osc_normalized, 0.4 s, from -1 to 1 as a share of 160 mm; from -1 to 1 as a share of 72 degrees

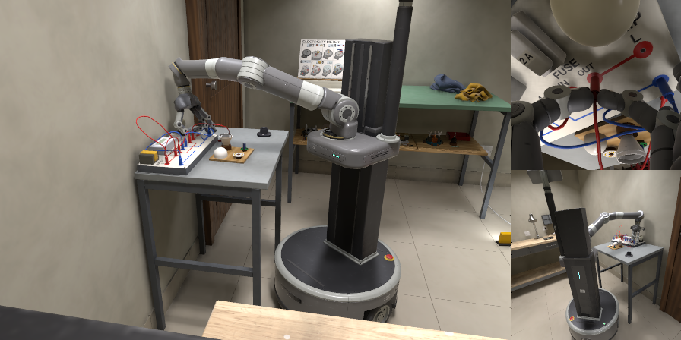R 484 -476 863, -1 23 -97, -100 -3 0, 3, tips 0 -15 159, 30 95 176, 0 12 161, -30 95 176. Base. Camera 1254 1045 1396, -54 -74 -39, -80 59 -1

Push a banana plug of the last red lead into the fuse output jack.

[-0.004, 0.000, -0.058, 0.000, 0.000, 0.000, 1.00, 0.000, 0.000, 0.000, 0.000, 0.000, 0.000, 0.000, 0.000, 0.000, 0.000, 0.000, 0.000, 0.000, 0.000, 0.000]
